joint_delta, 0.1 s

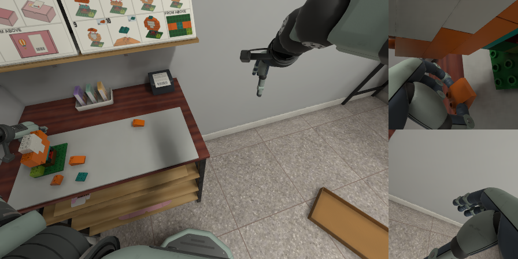R joints 153 14 41 96 46 -22 -11, 550 -115 1104, 0 0 -100, 100 0 0, 81, tips 13 -10 103, 18 89 104, 3 90 105, -11 90 102. L joints 132 64 -34 57 -36 -23 -77, 421 704 840, 15 37 -92, -93 37 0, 16, tips 14 -19 91, 15 -58 92, 5 -36 56, -8 -34 50. Torso joints 673. Base. Camera 128 14 1399, 60 8 -79, 14 -99 0

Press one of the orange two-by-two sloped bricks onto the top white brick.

R500501500501500500500500 L619414382592526530563486t500487495i501514494m500500498r500500498 B500500500
